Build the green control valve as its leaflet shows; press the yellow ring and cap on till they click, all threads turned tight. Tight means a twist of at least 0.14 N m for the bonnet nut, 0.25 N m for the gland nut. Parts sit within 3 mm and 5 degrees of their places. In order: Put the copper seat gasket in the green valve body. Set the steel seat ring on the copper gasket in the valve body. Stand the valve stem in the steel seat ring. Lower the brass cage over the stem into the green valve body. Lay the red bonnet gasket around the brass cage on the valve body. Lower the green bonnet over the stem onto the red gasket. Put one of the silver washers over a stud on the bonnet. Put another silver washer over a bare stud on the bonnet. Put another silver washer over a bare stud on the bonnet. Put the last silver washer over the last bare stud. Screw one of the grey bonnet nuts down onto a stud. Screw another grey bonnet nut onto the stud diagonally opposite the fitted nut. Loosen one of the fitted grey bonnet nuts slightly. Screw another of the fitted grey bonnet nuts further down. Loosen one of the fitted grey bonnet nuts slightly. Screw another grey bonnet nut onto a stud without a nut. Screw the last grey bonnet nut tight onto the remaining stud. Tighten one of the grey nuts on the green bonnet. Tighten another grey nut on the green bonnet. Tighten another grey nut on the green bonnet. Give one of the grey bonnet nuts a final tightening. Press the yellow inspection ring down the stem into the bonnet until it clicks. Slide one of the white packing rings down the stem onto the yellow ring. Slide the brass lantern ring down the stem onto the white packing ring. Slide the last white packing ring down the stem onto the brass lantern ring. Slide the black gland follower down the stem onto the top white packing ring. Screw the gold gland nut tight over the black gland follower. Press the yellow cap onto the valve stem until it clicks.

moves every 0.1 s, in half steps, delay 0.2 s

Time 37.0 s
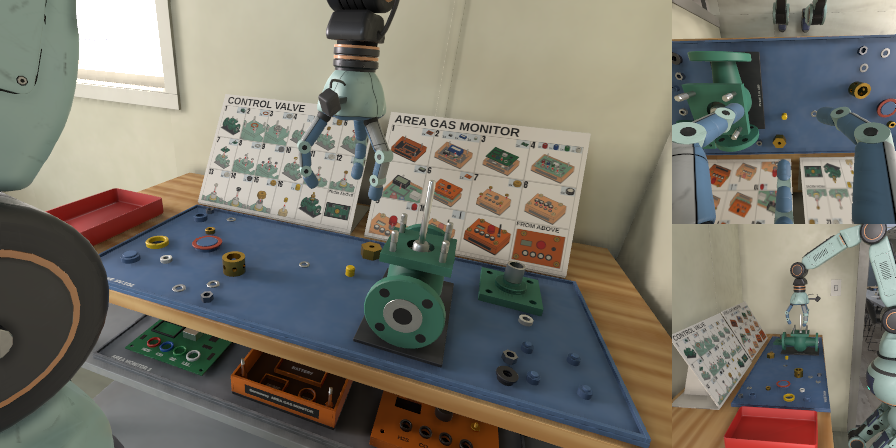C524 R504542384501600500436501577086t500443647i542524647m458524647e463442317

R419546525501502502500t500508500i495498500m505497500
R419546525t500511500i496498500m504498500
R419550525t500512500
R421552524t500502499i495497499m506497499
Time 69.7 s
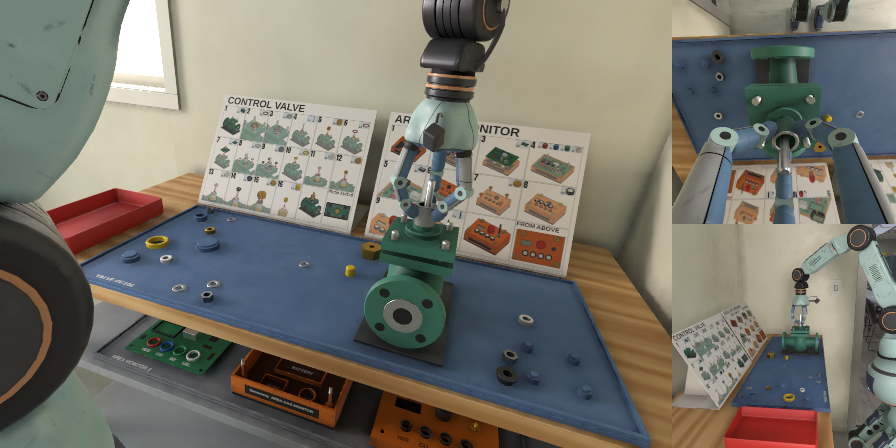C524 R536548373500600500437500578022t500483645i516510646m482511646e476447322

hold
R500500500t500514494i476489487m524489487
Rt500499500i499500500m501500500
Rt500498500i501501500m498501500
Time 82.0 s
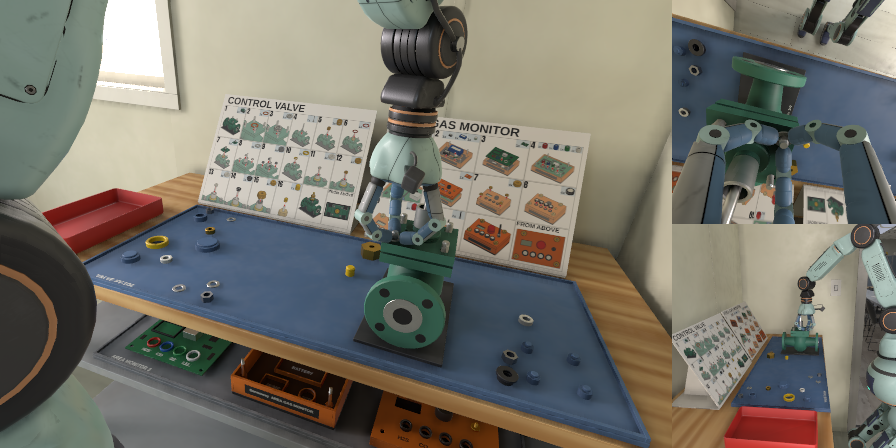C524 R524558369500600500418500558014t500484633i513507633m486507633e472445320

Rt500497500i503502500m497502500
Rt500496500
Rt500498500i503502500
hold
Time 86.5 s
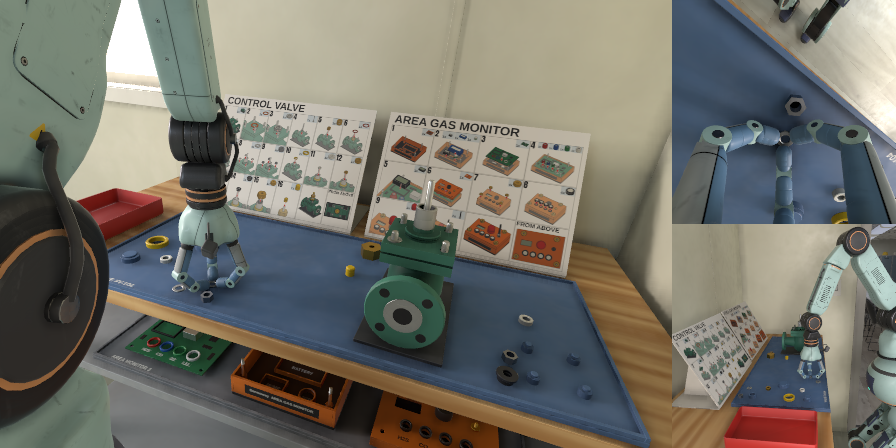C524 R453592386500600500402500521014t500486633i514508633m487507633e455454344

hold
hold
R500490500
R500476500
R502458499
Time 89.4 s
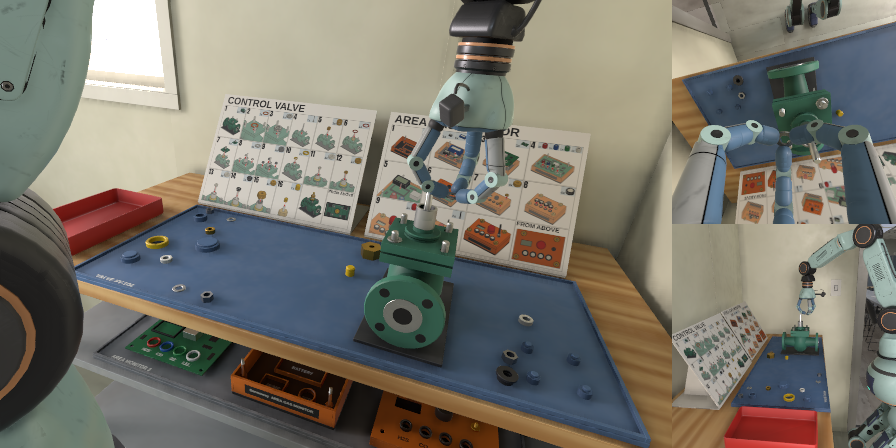C524 R541541362500600500455500589014t500486633i514508633m487507633e475445317

hold
hold
hold
hold
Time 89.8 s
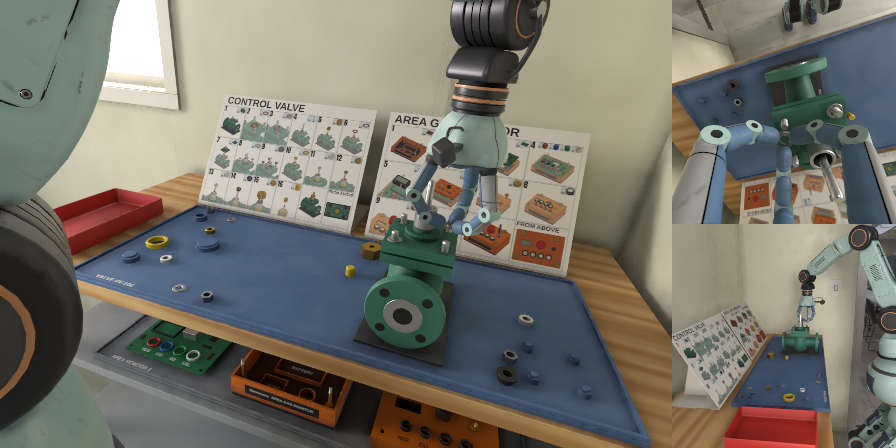C524 R541549362500600500458499591014t500486633i514508633m487507633e478446319

R500516500
R500532500
R500532500
R500524500
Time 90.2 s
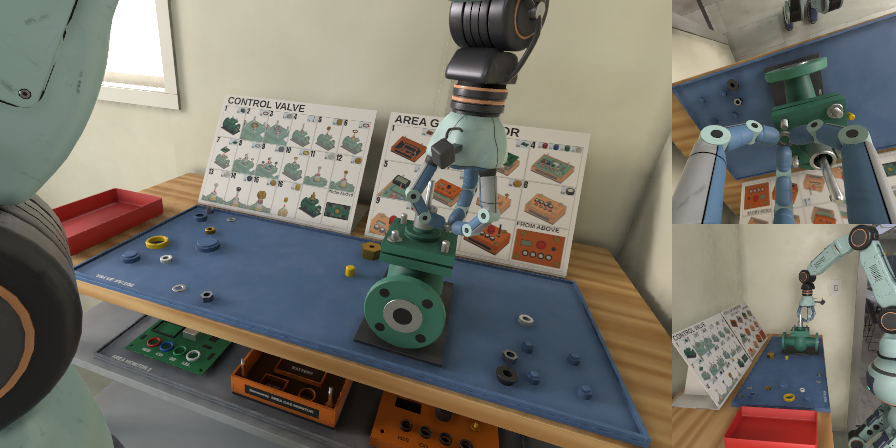C524 R541550362500600500458499591014t500486633i514508633m487507633e478446320

R497520499
R498516501
R500508500
hold
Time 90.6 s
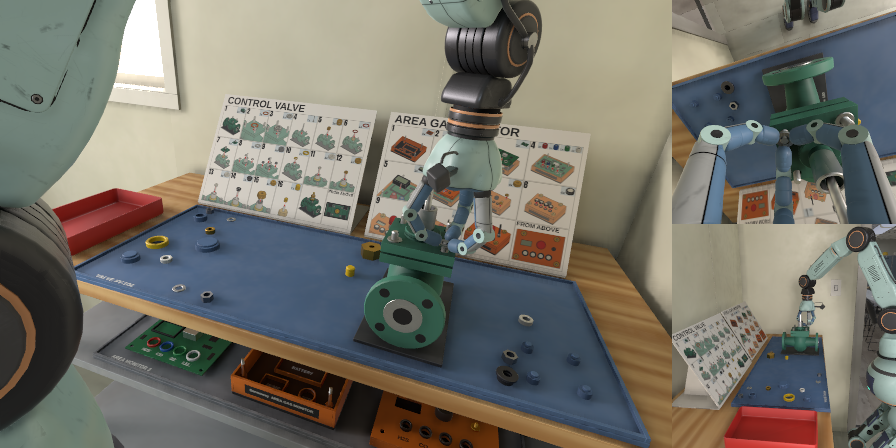C524 R541556362500600500458499591014t500485633i514508633m487507633e480448321

hold
R500500500t500502498i497498498m503498498
Rt500501499i499499499m501499499
Rt500499500i501501500m499501500
Rt500497500i503502500m497502500
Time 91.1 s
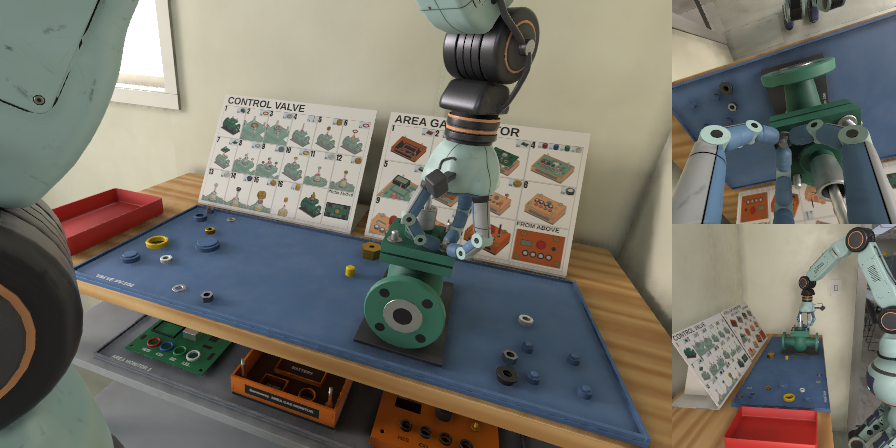C524 R541557362500600501458499591014t500485633i513507633m487507633e480448322

Rt500496500i503502500m497502500
hold
Rm499501500
hold
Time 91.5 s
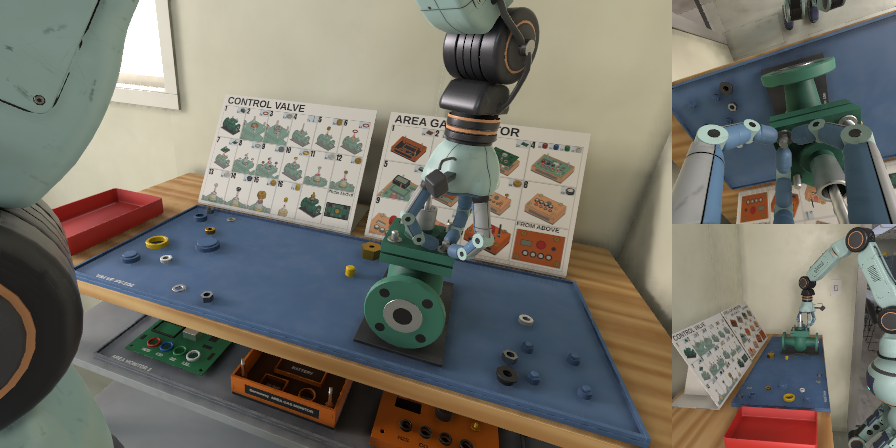C524 R541558362500600500458499591019t500483633i516509632m485508632e480448322

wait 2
R500486500
R500470500t500497500i502502500m497502500
R500450500
R500432500500498500500i502501500
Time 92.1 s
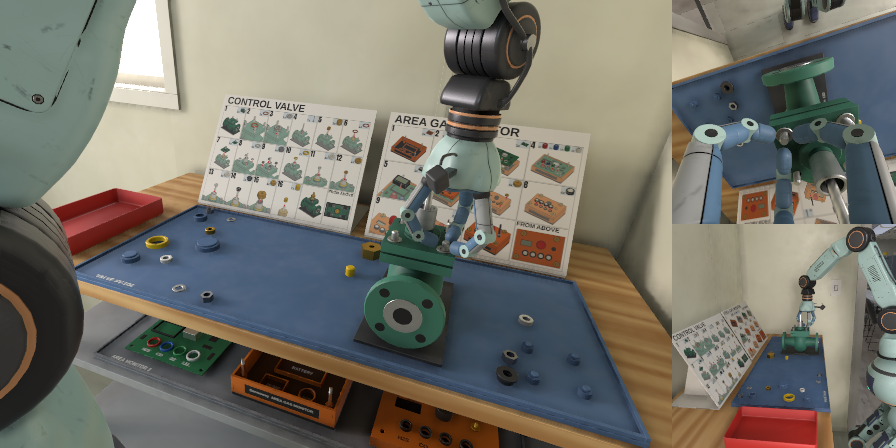C524 R541555362500600501458499591022t500481633i517509633m484509633e480448321

R498416501500496500500
R490410502500496500500
R458436508498494501500
R426472516498494501500
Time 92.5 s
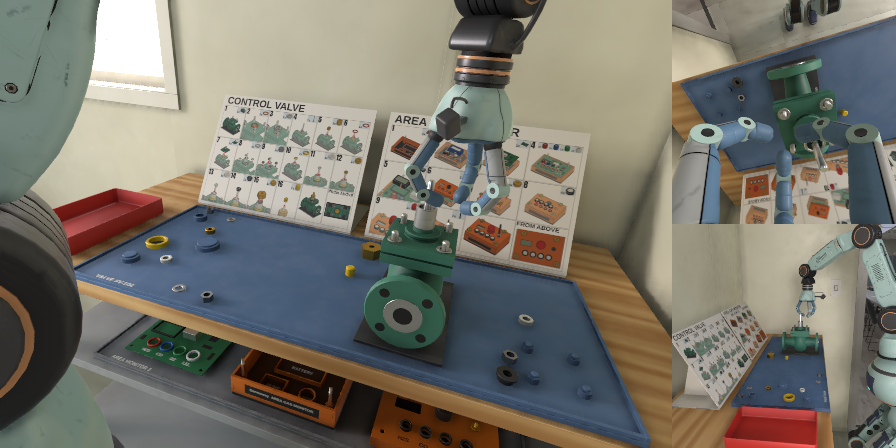C524 R541539363500600501456499590027t500478632i519511633m481511633e475445317

R411508518500494500500
R409532517500494500500
R409542517501492502500
R411544518501492502500
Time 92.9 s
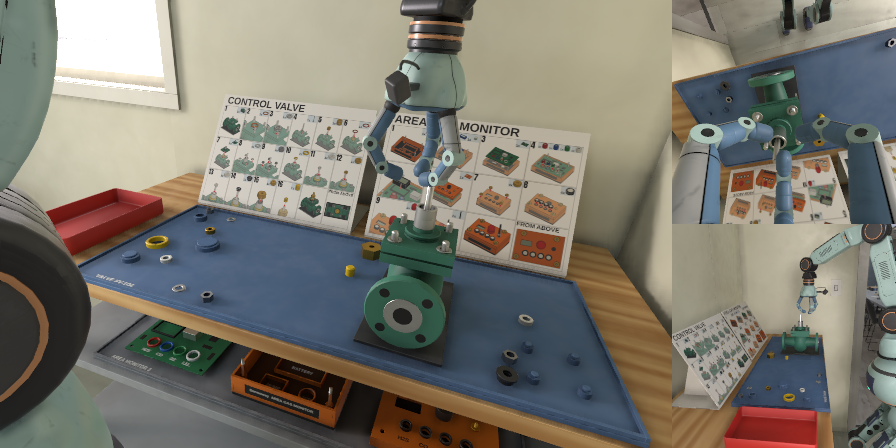C524 R524536366501600500452500588028t500478632i519511633m481511633e465441312

R409546517499494503500
R409546517501494502500
R411544518501492502500
R409544517500492500500
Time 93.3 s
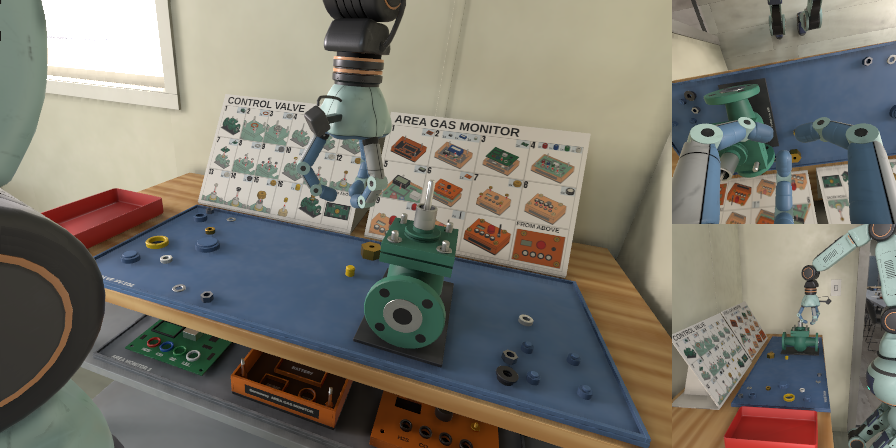C524 R504546369501600500448500585028t500478632i519511633m481511633e459440309

R409544517500494500500
R410546518501494502500
R411546518501494502500
R410546518501492502500
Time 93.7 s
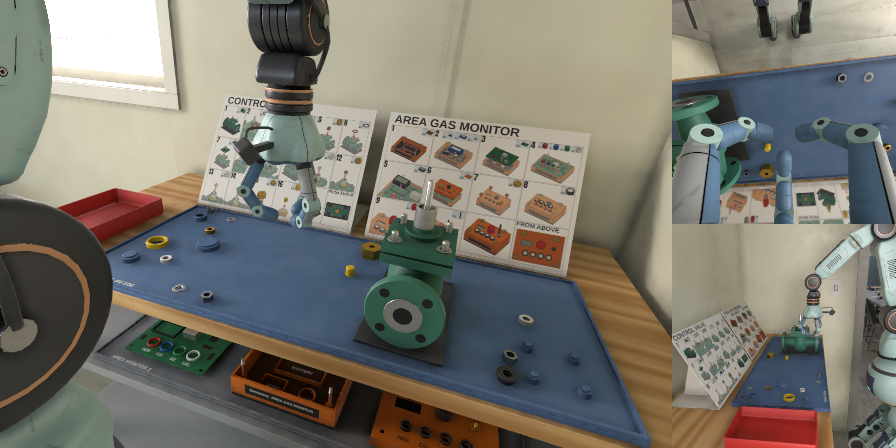C524 R484555373501600500443501582028t500478632i519511633m481511633e457440310

R410548518501492502500
R411550518501494502500
R413550517501494502500
R415552516501492502500
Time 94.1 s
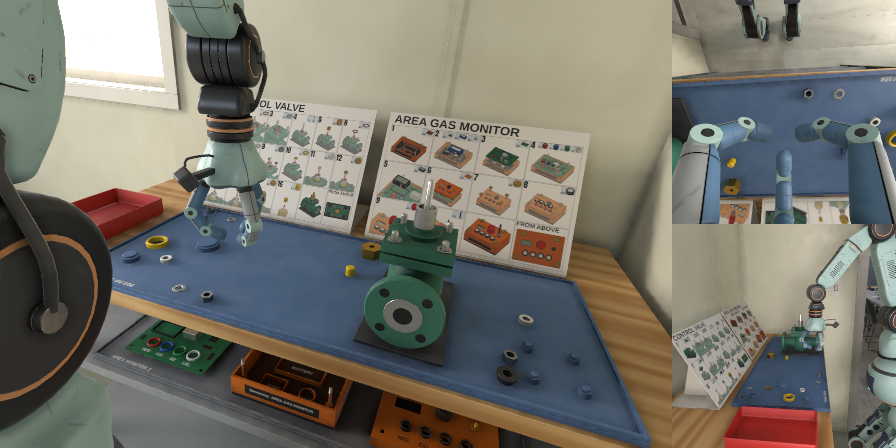C524 R467565377501600500439501579028t500478632i519511633m481511633e457441316

R421556515501494502500
R430558514501494502500
R450550511
R470542507501498502500
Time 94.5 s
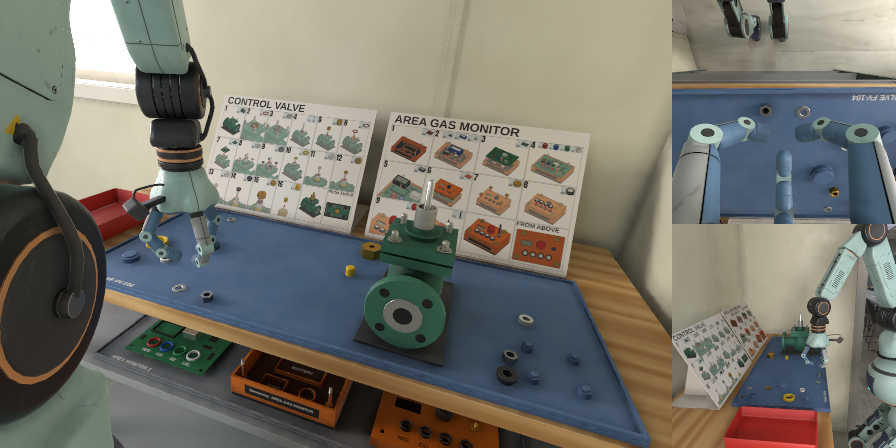C524 R448576380501600500435501576028t500478632i519511633m481511633e453445328

R488524503501498502500
hold
R500500500
hold
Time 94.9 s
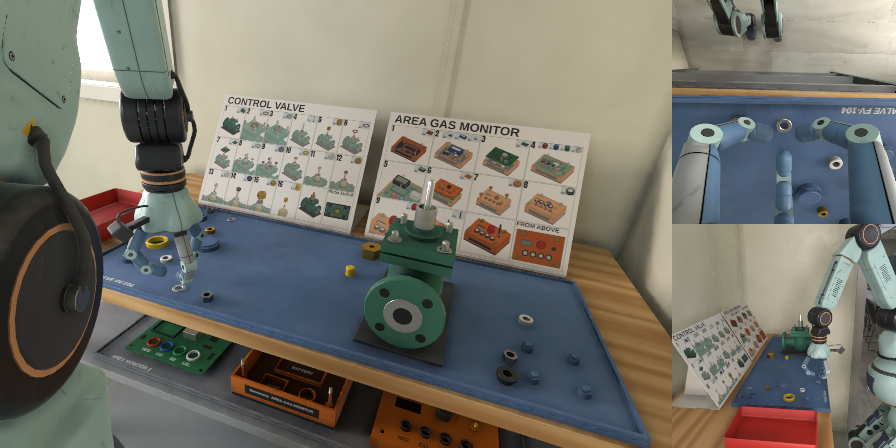C524 R440585382501600500433501574028t500478632i519511633m481511633e450449336

R500502500
R501518502
R501534502
R501534502
R500526500
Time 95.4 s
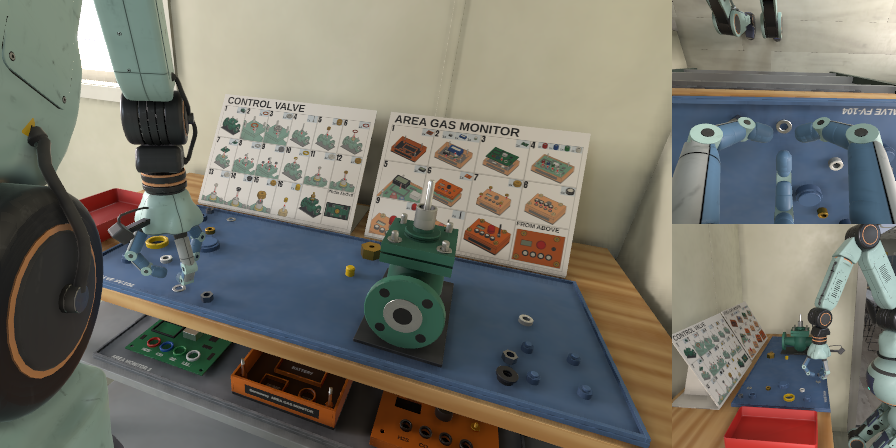C524 R440587382500600500433500574028t500478632i519511633m481511633e449450338

R499514498
R500504500
hold
Rt500506500i496498500m504498500
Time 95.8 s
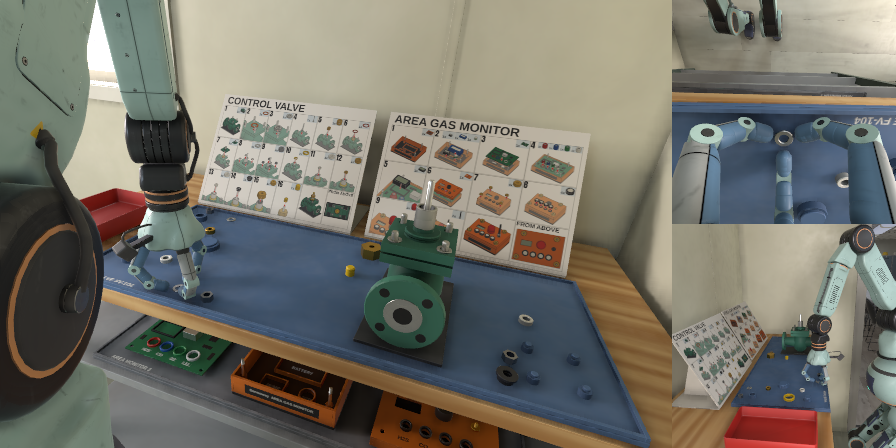C524 R440593382500600500433500574028t500478632i519511633m481511633e449453343

hold
Rt500505500i496498500m504498500
Rt500504500i496497500m504497500
Rt500503500i496497500m504497500
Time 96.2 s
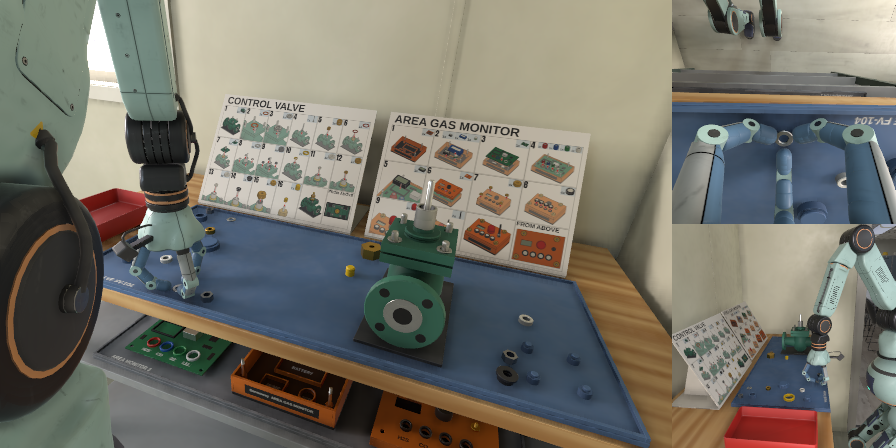C524 R440593382500600500433500574021t500483633i516509633m483510633e449453343

Rt500504500i496497500m505497500
Rt500500499i498499499m502499499
Rt500502498i496498497m504498497
Rt500503497i495498496m505498496
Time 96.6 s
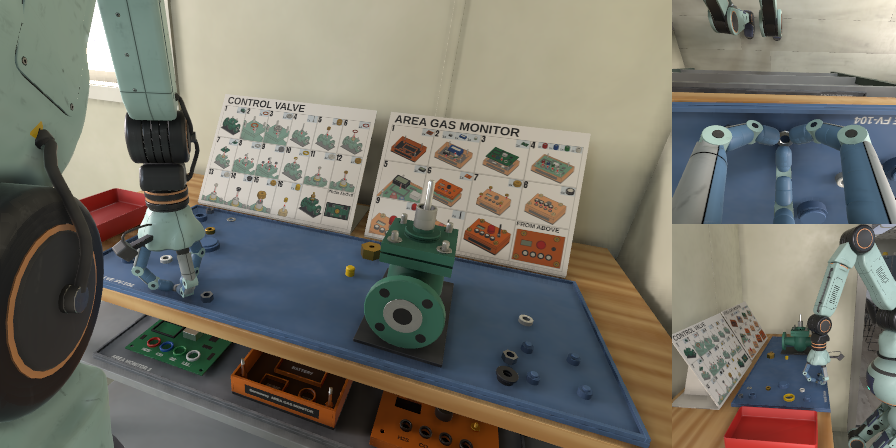C524 R440592382500600500433500574014t500486633i514507634m486507634e449453342

Rt500503498
hold
hold
R500490500
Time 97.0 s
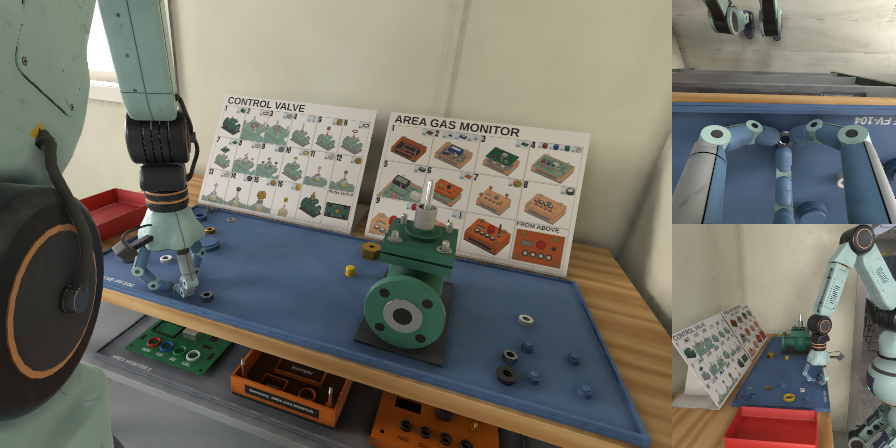C524 R440593382500600500433500574014t500486633i514507633m487507633e449453343

R502478499
R509464500500504500500
R521456502500510500500
R547452503500522500500
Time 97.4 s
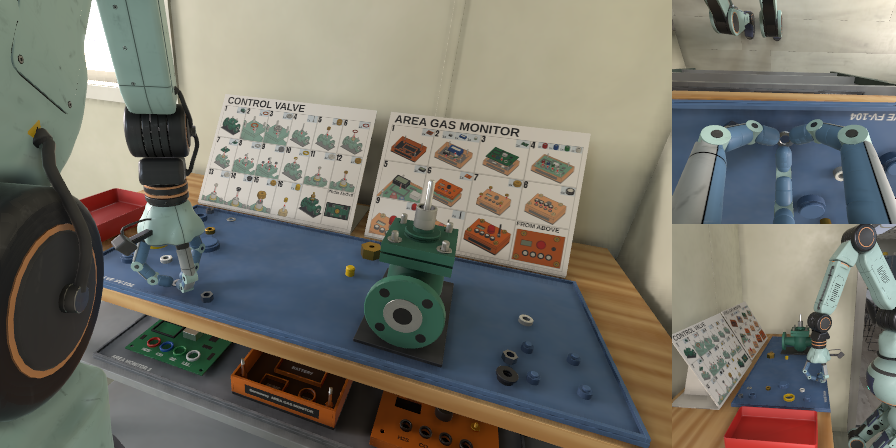C524 R441589382500600500433500575014t500486633i514507633m487507633e449452341

R573454502500532500500
R587456503500538500500
R591458503500540500500
R593460502500540500500
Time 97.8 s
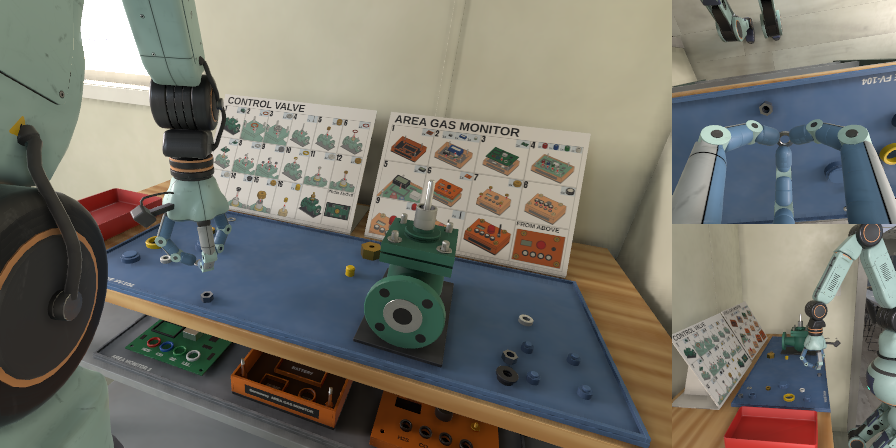C524 R453579382500600500449500586014t500486633i514507633m487507633e454447332

R593460502499540498500
R594460504499542498500
R594460504499540498500
R594462504497540499500
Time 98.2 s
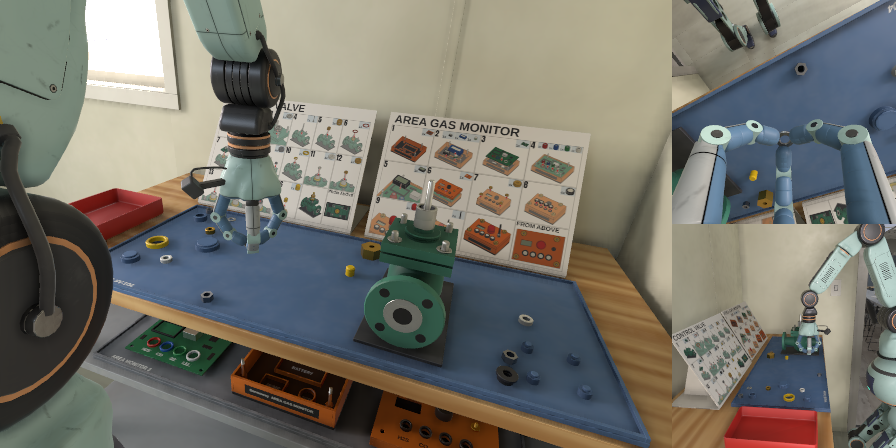C524 R474570383499600501478499597014t500486633i514507633m487507633e459444325

R594462504499540498500
R596464503499540498500
R596464503499540498500
R594464504499540498500
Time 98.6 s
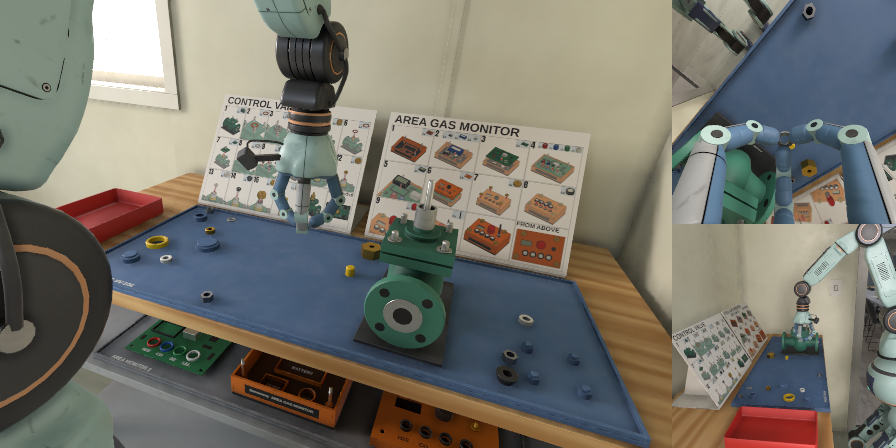C524 R495561384499600501508499600014t500486633i514507633m487507633e464444323

R593464502499540498500
R593466502499540498500
R587472503499536498500
R571482503499530498500
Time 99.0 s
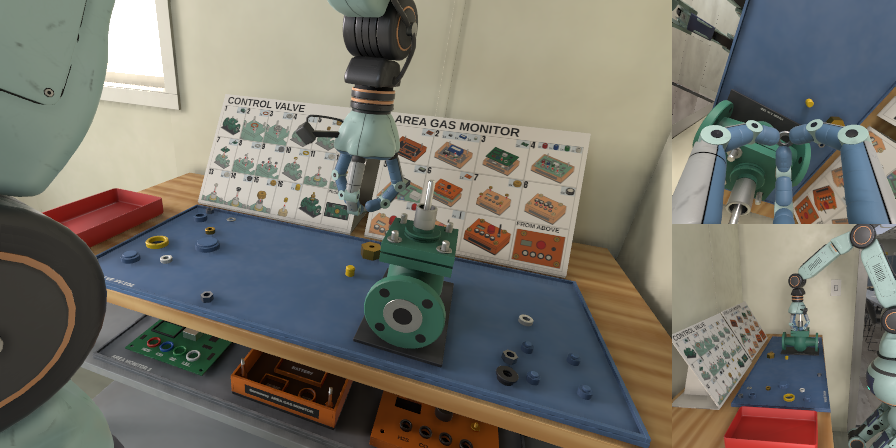C524 R516553384499600500539500592014t500486633i514507633m487507633e470446324

R555492502499524498500
R529498500
R509500500
hold
